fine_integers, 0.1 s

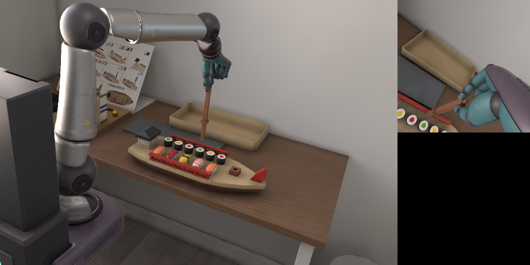R 541 -121 286, 0 0 -100, 100 3 0, 2, tips 15 34 124, 17 56 125, 6 45 63, -10 42 56, -22 41 51. Base. Camera -534 -589 721, 81 37 -46, 46 -88 10
54137,-12107,28594,21841,22570,67,161,1525,3424,12404,1675,5625,12511,646,4546,6279,-999,4225,5597,-2182,4106,5102,0,0,0

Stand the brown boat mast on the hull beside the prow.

51311,-19104,28741,21859,22551,40,0,1725,4525,12104,1775,4625,12211,644,4502,6290,-1005,4285,5588,-2162,4156,5096,-15,11,0
